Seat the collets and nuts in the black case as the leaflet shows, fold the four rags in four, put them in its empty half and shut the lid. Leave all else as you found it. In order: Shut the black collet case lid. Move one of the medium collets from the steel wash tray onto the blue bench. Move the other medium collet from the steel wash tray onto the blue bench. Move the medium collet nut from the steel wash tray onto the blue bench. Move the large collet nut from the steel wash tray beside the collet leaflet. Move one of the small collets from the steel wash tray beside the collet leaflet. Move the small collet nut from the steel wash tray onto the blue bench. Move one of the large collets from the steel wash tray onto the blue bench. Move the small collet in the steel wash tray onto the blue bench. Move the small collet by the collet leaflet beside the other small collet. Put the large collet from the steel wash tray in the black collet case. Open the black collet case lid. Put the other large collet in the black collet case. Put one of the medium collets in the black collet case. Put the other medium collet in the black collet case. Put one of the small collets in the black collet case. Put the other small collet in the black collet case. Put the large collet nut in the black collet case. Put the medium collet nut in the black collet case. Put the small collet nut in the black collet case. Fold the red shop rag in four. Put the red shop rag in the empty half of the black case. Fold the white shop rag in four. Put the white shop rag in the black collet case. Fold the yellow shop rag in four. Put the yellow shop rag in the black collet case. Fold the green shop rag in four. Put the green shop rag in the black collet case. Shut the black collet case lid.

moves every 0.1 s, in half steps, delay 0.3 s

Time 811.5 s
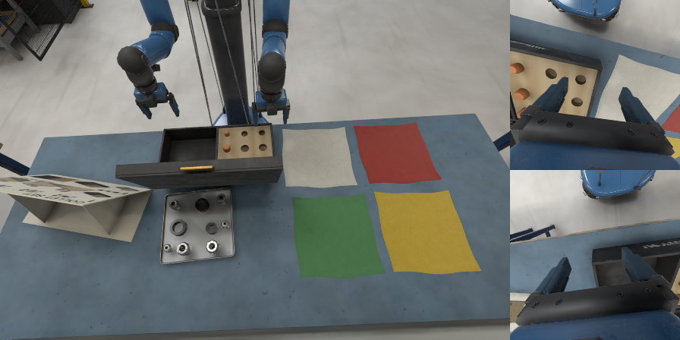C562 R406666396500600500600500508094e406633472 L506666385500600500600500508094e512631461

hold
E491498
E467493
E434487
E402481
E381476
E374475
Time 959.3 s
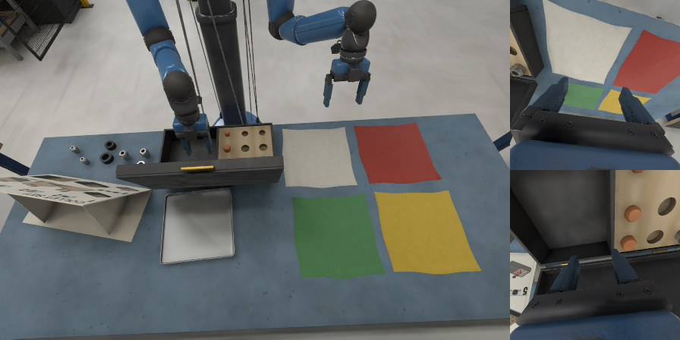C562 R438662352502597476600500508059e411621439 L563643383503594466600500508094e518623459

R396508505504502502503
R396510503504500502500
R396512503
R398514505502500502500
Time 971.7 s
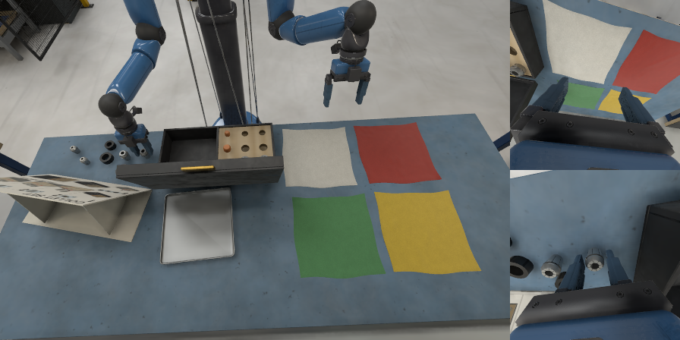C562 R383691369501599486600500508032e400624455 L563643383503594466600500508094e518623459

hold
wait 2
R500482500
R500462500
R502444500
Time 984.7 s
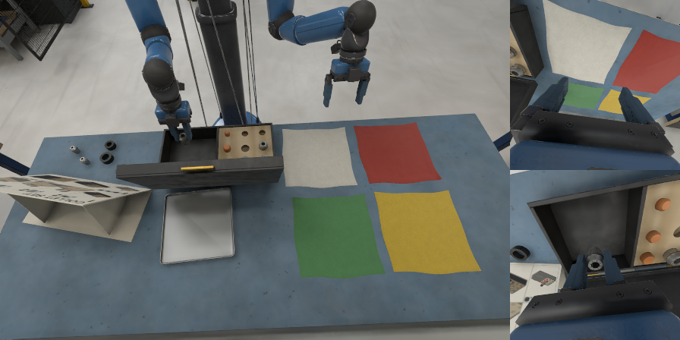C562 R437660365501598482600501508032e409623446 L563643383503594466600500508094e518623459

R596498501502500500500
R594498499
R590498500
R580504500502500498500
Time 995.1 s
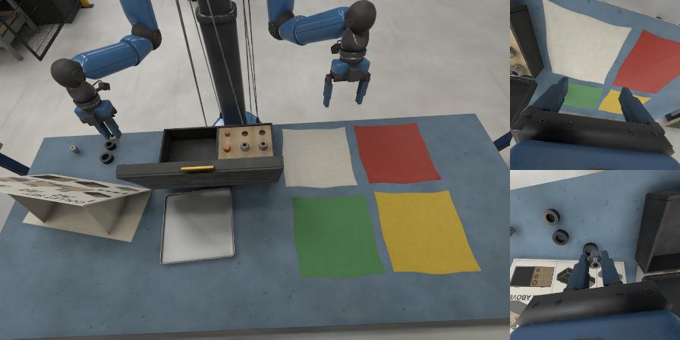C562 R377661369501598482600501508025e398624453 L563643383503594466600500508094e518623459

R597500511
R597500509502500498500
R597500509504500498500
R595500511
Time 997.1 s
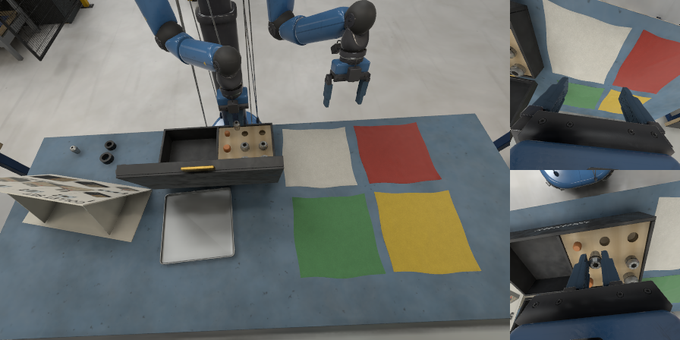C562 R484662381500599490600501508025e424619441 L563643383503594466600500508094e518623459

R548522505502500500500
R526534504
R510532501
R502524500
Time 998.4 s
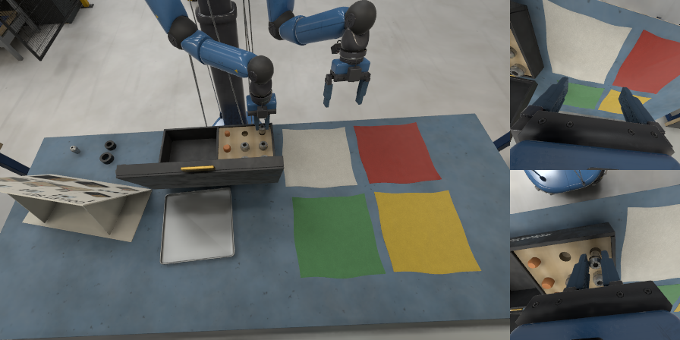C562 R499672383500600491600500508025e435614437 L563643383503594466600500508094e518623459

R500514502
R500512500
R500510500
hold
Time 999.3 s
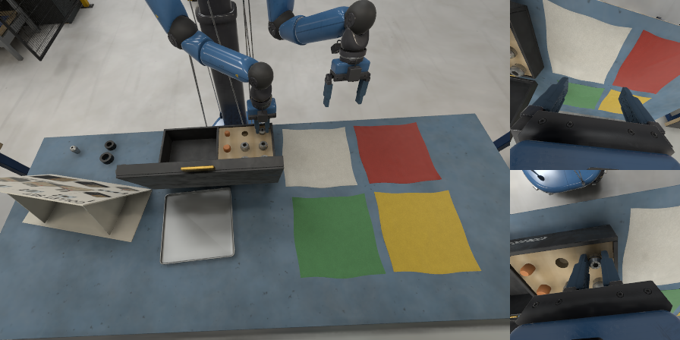C562 R499676383501600491600500508025e435614437 L563643383503594466600500508094e518623459

hold
R500500500
hold
hold
hold
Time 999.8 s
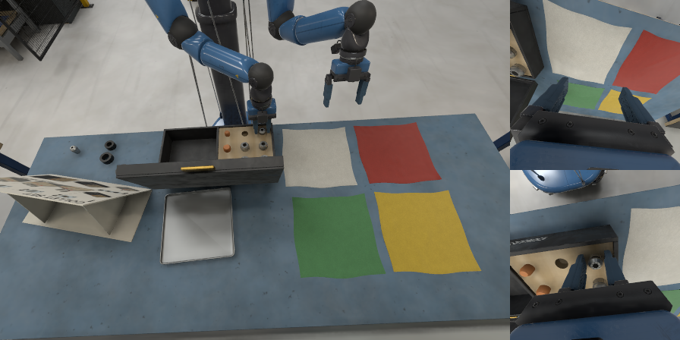C562 R499677383500600491600500508035e435614437 L563643383503594466600500508094e518623459

hold
R500480500
R498460500
R488448501
R470444500500502500503
R438460498498504500500
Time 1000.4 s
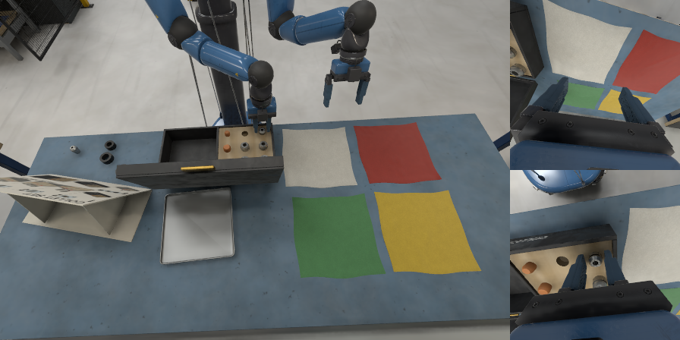C562 R499672383501600491600500508035e435614437 L563643383503594466600500508094e518623459

R410484498496508500504
R396496499496508500500
R392498500494508500500
R392498500494508502500
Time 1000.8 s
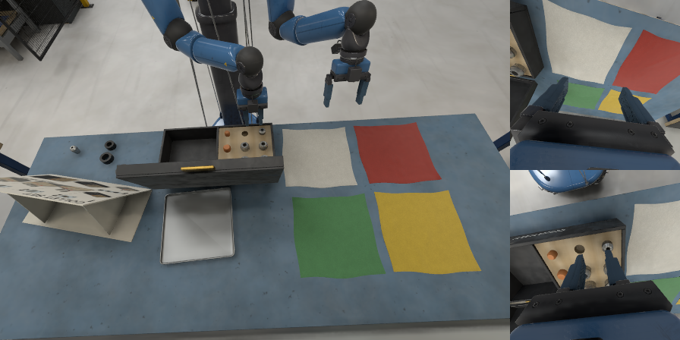C562 R486664383501599489600500505039e426619441 L564643383503594466600500508094e518623459

R394498500496508502503
R394500500496510500500
R394500500496510500500
R394498500496508502500
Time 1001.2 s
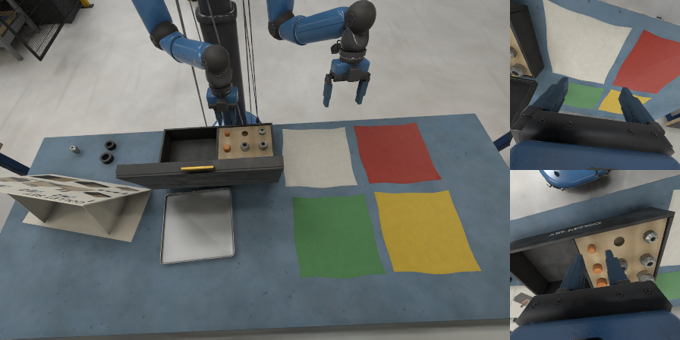C562 R462663382500599486600500499042e412623450 L563643383503594466600500508094e518623459

R394498500494508502503
R394498500494508502500
R392498498496508502500
R393500496496508500500
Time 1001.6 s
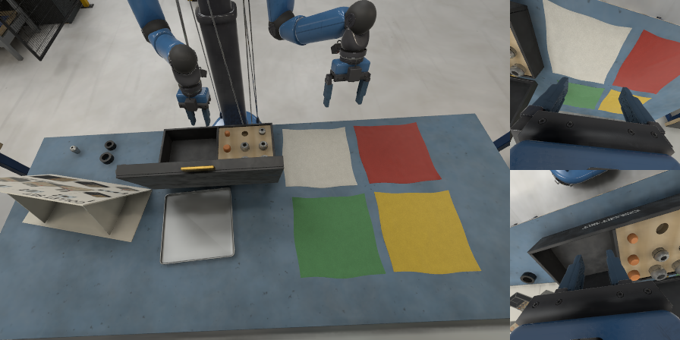C562 R438663382499598482600500492045e402625461 L563643383503594466600500508094e518623459

R393502496498508500500
R393506496500508502500
R393506494502506502500
R393508494502506502500
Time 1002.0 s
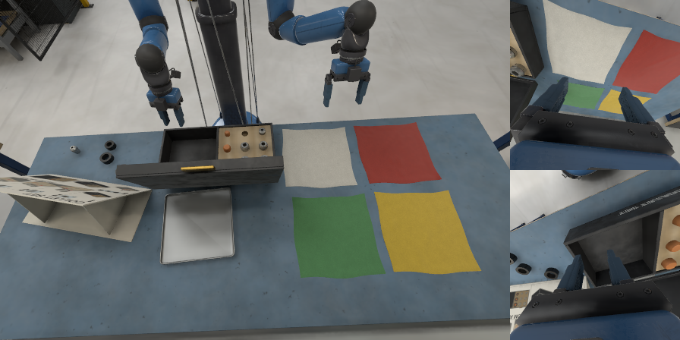C562 R414662382498598480599499486045e400624470 L563643383503594466600500508094e518623459

R393508492502506502500
R393506492504506502500
R393506492504506500500
R393508494504508500500
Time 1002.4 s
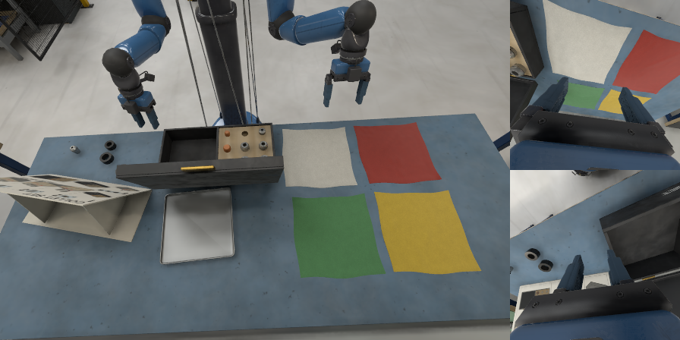C562 R391664381498598482598499482045e402624469 L563643383503594466600500508094e518623459

R391508494504508502500
R393506492504506502500
R393506492502506502500
R391506492502506502500
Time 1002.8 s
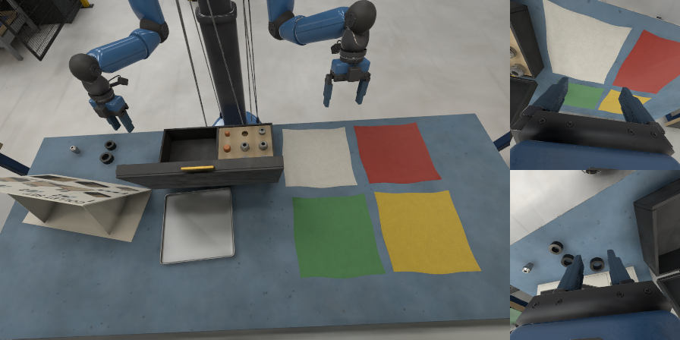C562 R367666380498599485597499476045e400625460 L563643383503594466600500508094e518623459

R391506494504506500500
R391506494504506500500
R393506492504506502500
R393506492504506502500
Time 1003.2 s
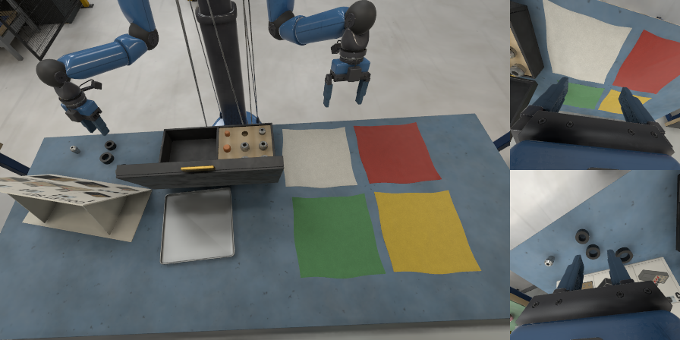C562 R344667378498599487596499472045e392623449 L563643383503594466600500508094e518623459

R393508494504506500500
R403524495502506500500
R419542494502506502500
R452556495
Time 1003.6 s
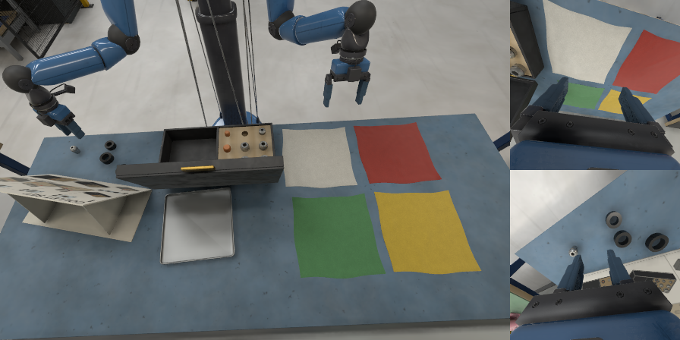C562 R317670377498600491595499467045e378618439 L563643383503594466600500508094e518623459

R480564497
R496560500
R500550500
R500538500
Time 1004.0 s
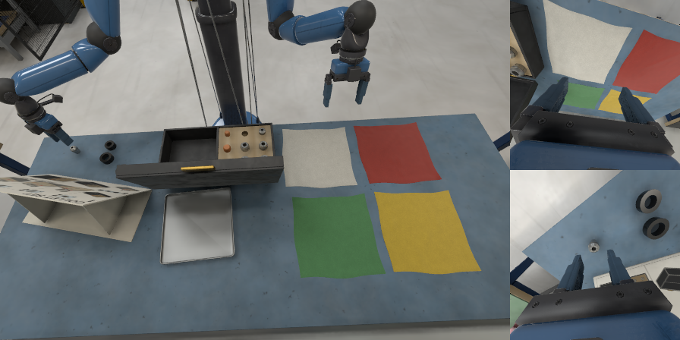C562 R308683376497600492594500465045e369614434 L563643383503594466600500508094e518623459

R500528500
R500514500
hold
hold
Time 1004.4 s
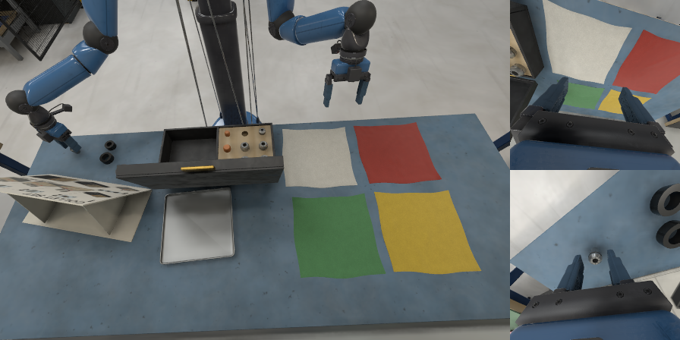C562 R308690376497600492594500465045e368613433 L563643383503594466600500508094e518623459

R502500500500500500460
R502500500500500500460
R500500500500500500460
hold
R500498500500500500469
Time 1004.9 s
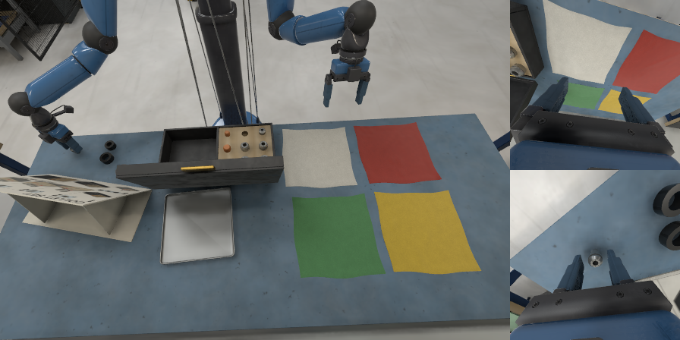C562 R308691376497600492594500465045e368613432 L563643383503594466600500508094e518623459

hold
R500500500
hold
hold
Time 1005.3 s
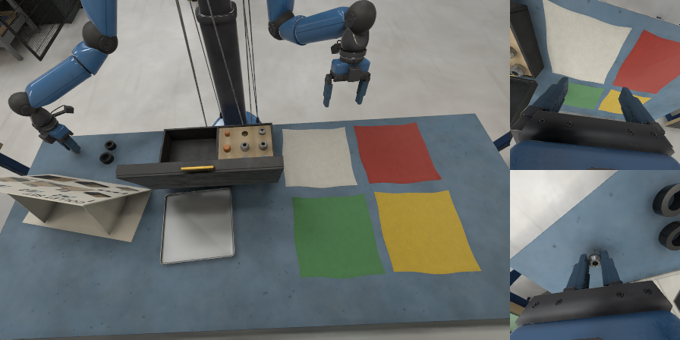C562 R308691376497600492594500465025e368613433 L563643383503594466600500508094e518623459

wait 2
R500480500
R500460500
R502444500
R508434501500498500500
R518436499496488500500
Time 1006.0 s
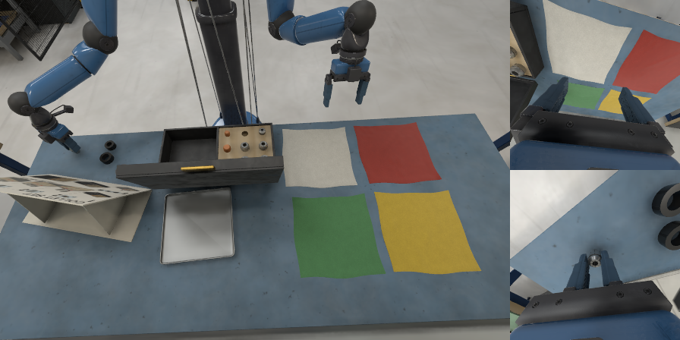C562 R308686376497600492594500465025e369613433 L563643383503594466600500508094e518623459

R526446496494476500500
R534454496492470501500
R540460495492468499500
R542466495492466501500
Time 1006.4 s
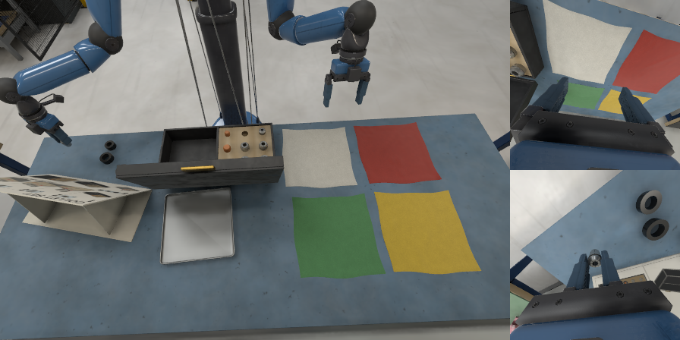C562 R311674376497599489596500472025e373616436 L563643383503594466600500508094e518623459

R546470497490466501500
R556474498492474501500
R568478499496482500500
R584486502
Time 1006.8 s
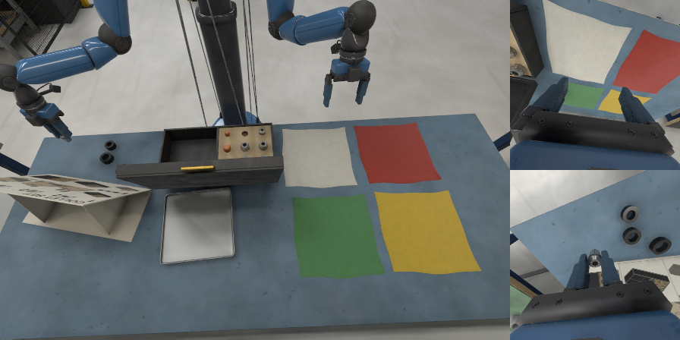C562 R321665375500598481600500500025e378619440 L563643383503594466600500508094e518623459

R594494503
R598498503502500500500
R596500503
R597500505502500498500
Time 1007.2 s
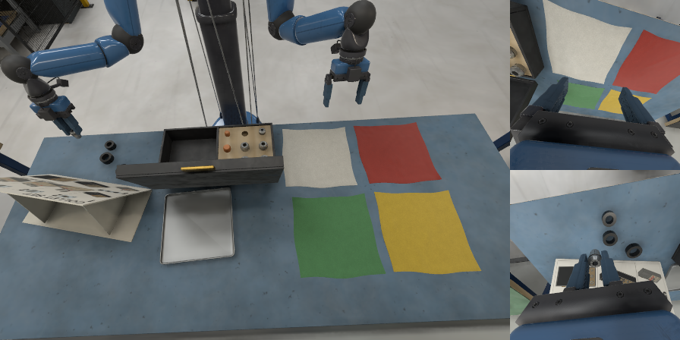C562 R336662375501598480600501508025e388622447 L563643383503594466600500508094e518623459

R597500505504500498500
R597500505
R599500505
R599500505502500500500
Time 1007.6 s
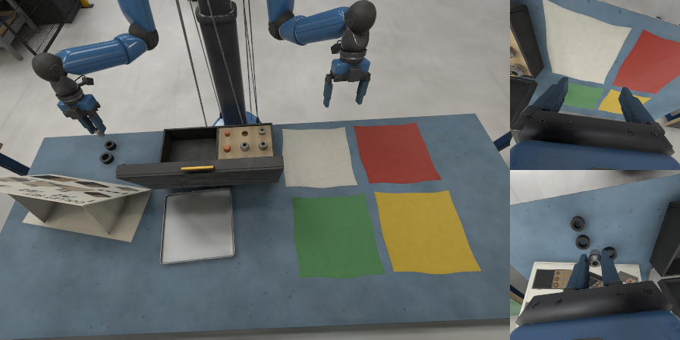C562 R361661376501598482600501508025e397624454 L563643383503594466600500508094e518623459

R596500503
R596500503502500498500
R596500503502500498500
R598500503502498498500
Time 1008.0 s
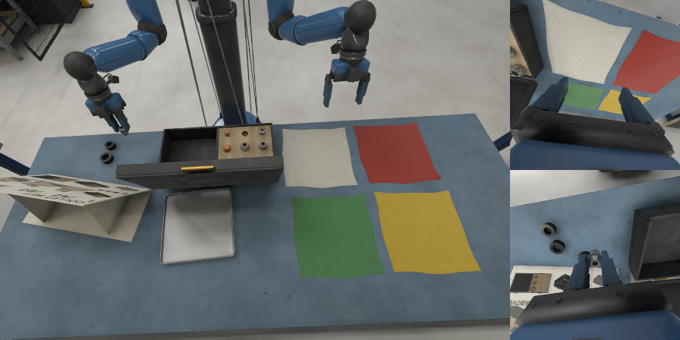C562 R380661377500599483600501508025e401625461 L563643383503594466600500508094e518623459

R598500503502498498500
R596500503502500498500
R598500503504500498500
R598500503
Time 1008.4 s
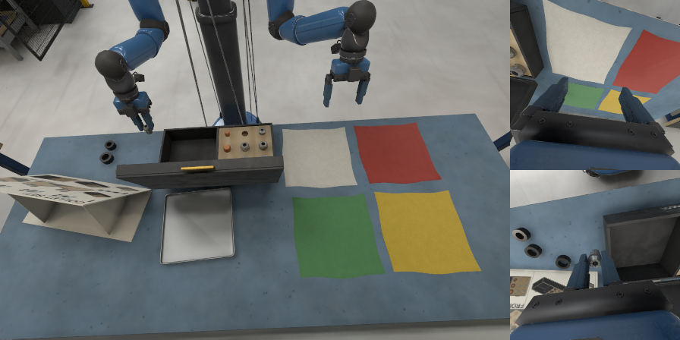C562 R402662377501599485600501509025e401625464 L563643383503594466600500508094e518623459

R598500503502500500500
R598500503
R598498503502500498500
R598498503504500498500
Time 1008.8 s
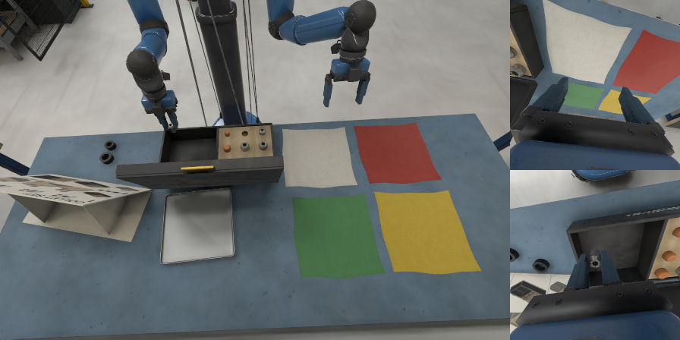C562 R424662379501599487600501509025e402625460 L563643383503594466600500508094e518623459

R598500503
R598500503502500500500
R600498503
R598498503504500498500
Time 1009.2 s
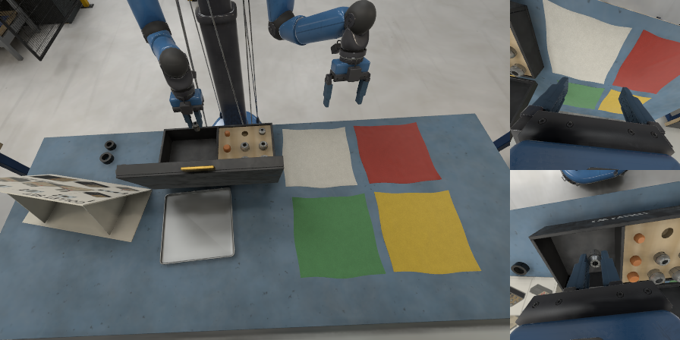C562 R448662380500599489600501509025e408624452 L563643383503594466600500508094e518623459

R594500503
R584502502
R572506503502500500500
R550520502
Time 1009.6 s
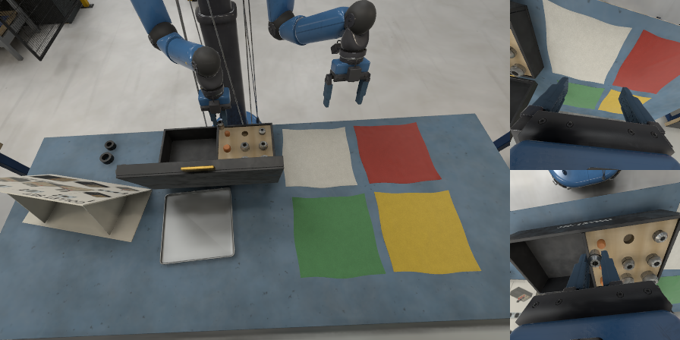C562 R467662380500600490600500508025e418621444 L563643383503594466600500508094e518623459

R528534500
R512534501
R504526502
R500516500
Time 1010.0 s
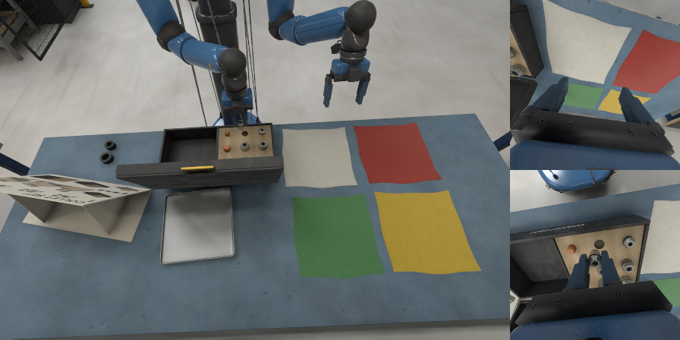C562 R482667381500600491600501509025e424619441 L564643383503594466600500508094e518623459

hold
hold
hold
R500504500
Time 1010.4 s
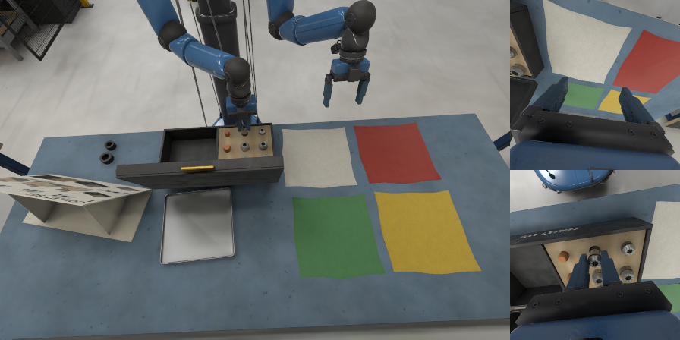C562 R482670381501600491600500509025e424619441 L563643383503594466600500508094e518623459

R500512500
R500514500
R500512500
R500512502
R500514502
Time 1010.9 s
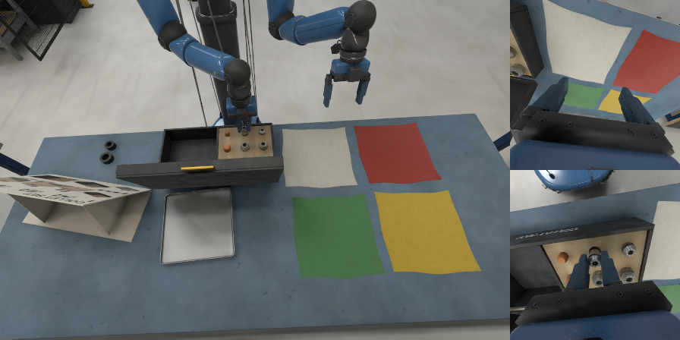C562 R482672381500600491600500509025e424619441 L563643383503594466600500508094e518623459

R500512500
R500510500
hold
hold
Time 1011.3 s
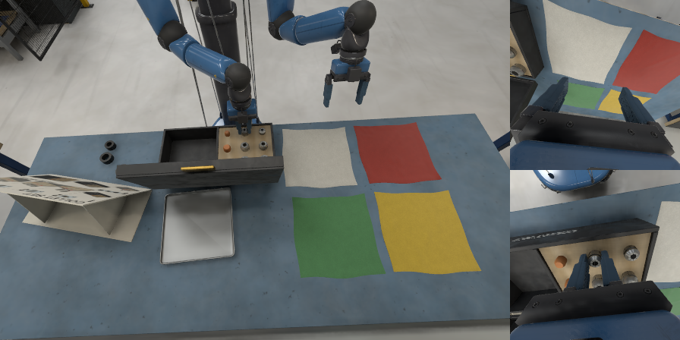C562 R482675381500600491600500509025e424619441 L563643383503594466600500508094e518623459

R498504500500500500510
hold
hold
R500502500
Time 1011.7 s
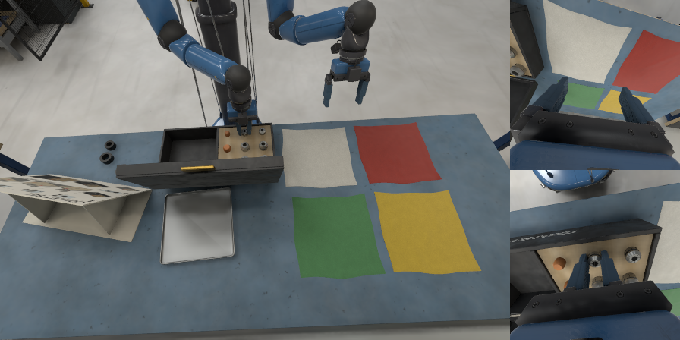C562 R482676381501600491600500509025e424619441 L563643383503594466600500508094e518623459

hold
hold
hold
hold
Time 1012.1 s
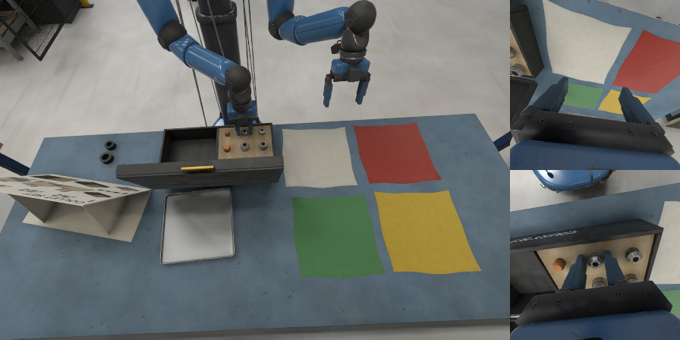C562 R482677381500600491600500508035e424619441 L563643383503594466600500508094e518623459

R500482500
R498464500
R490450499
R478444496500500500508
R447460490498500500500
R419480484496500500514
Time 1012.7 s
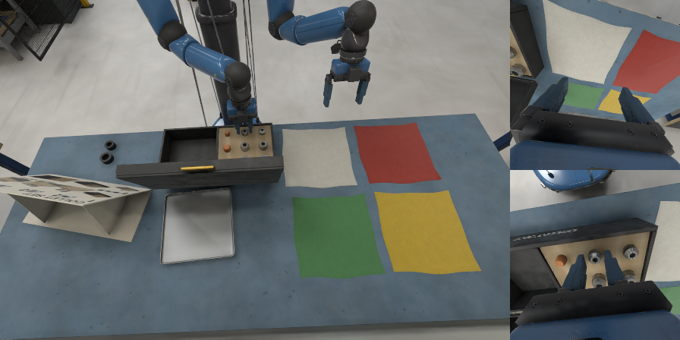C562 R482671381501600491600500509035e424619441 L563643383503594466600500508094e518623459

R404492481494500500500
R400496479494500500516
R400498479494500500500
R400498479494500500506
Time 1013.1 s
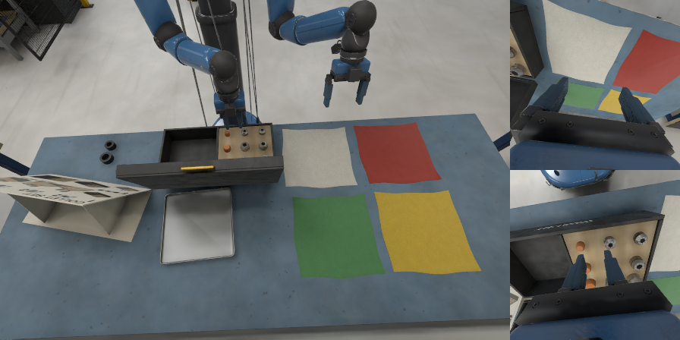C562 R469664378501599489600500509047e416622445 L564643383503594466600500508094e518623459

R400498479494502500500
R402498481494502500507
R402498479494500500500
R400500477494500500503
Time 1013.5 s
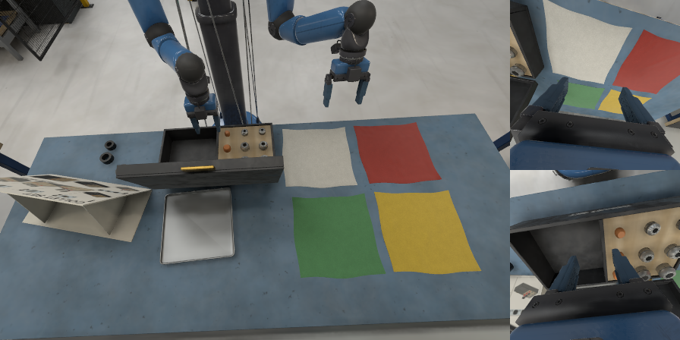C562 R446663373502599484600499509062e407624452 L563643383503594466600500508094e518623459

R400502477
R402506475
R402510473502500502500
R404514473504500504500
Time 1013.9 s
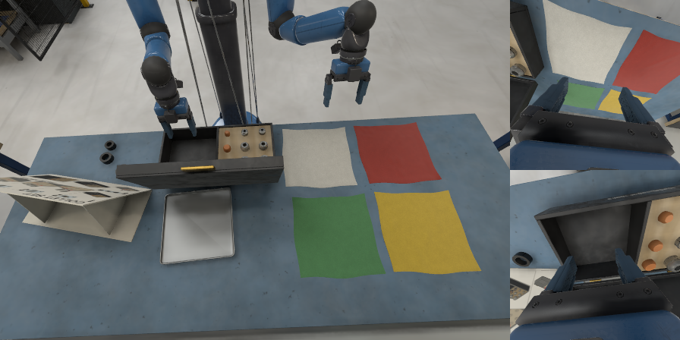C562 R424663369503598481600499508072e403624455 L563643383503594466600500508094e518623459

R404516473506500504500
R404516473506500502500
R404516471506500502500
R404516471506500502500
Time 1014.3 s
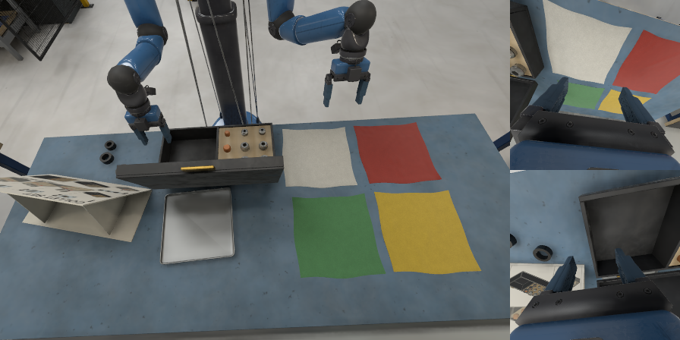C562 R400666362502599484600500509072e401624450 L563643383503594466600500508094e518623459

R404518471506500502500
R408522472506502502500
R420536476504502502500
R439552482504500502500
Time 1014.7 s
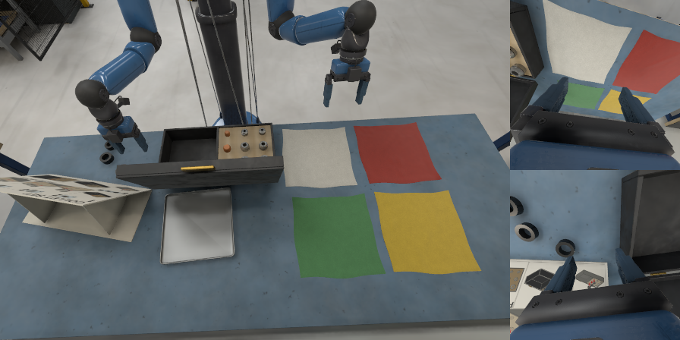C562 R381669357502599488600499509072e396622440 L563643383503594466600500508094e518623459

R465562490
R488564495
R498558498
R500546500
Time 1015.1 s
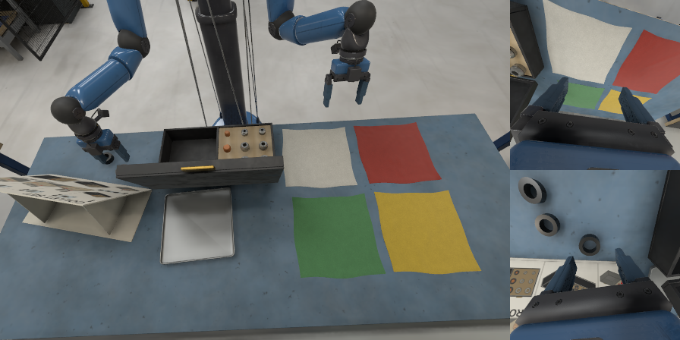C562 R365679352502600492600499508072e391619432 L563643383503594466600500508094e518623459

R500534500
R500524500
R500512500
R502504502
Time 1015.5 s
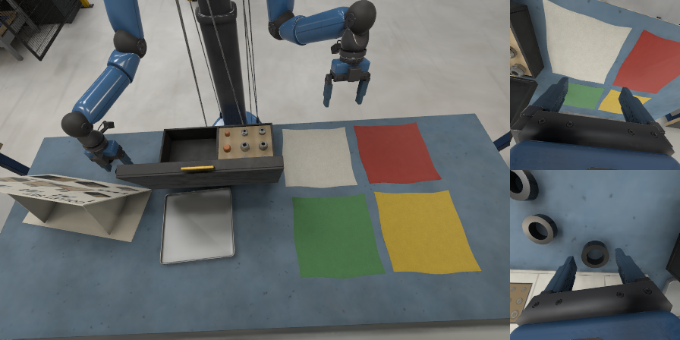C562 R364691352501600492600499508072e390618431 L563643383503594466600500508094e518623459

hold
R500500502500500500460
R500498500500500500460
R500498500500500500460
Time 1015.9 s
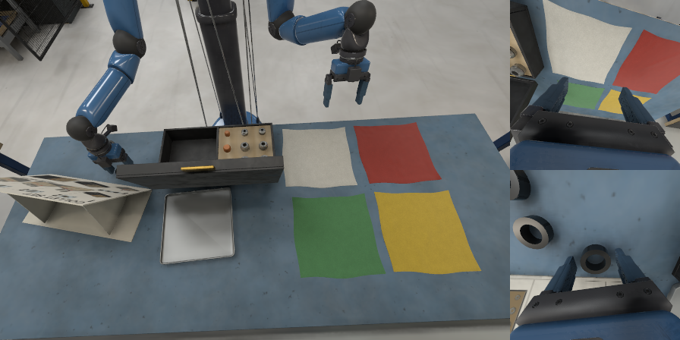C562 R364693352501600491600500508072e390618431 L563643383503594466600500508094e518623459

R500500500500500500460
R500500500500500500460
R500500500500500500490
R500500500500500502490
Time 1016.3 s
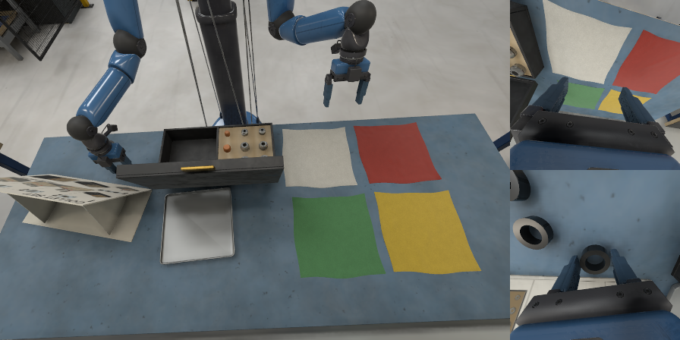C562 R364693352501600491600500508052e390618431 L563643383503594466600500508094e518623459

R500500500500500502490
hold
hold
hold
hold
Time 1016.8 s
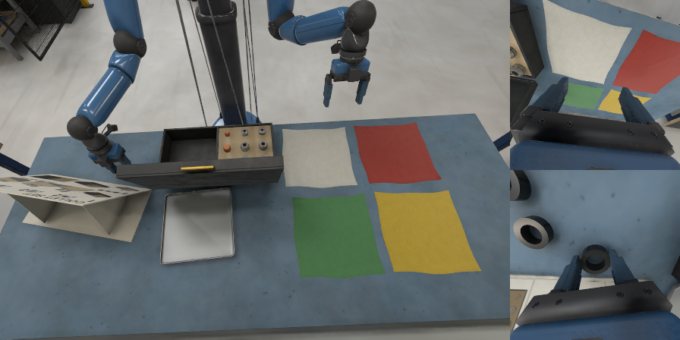C562 R364693352501600491600500508052e390618431 L563643383503594466600500508094e518623459

R500484500
R500464500
R502446498
R508432499498500498500
R526426496494500498500
R548426493490500499500
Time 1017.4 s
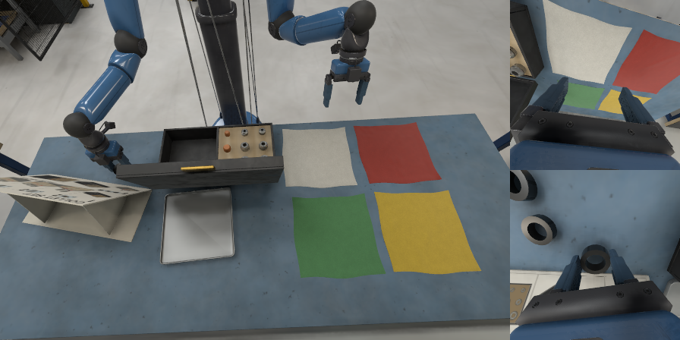C562 R364686352500600491600500508052e391619432 L563643383503594466600500508094e518623459

R565436489486500499500
R575448489486500499500
R584464492492500499500
R590478496
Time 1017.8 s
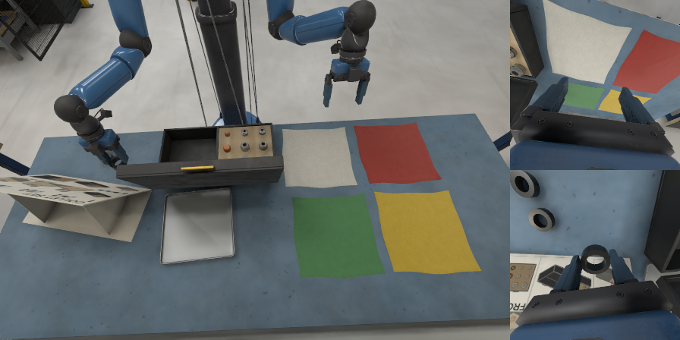C562 R374670350501599484600500508052e394621437 L563643383503594466600500508094e518623459

R592490497502500500500
R594496497504500500500
R594498497504500500500
R594498499504500500500
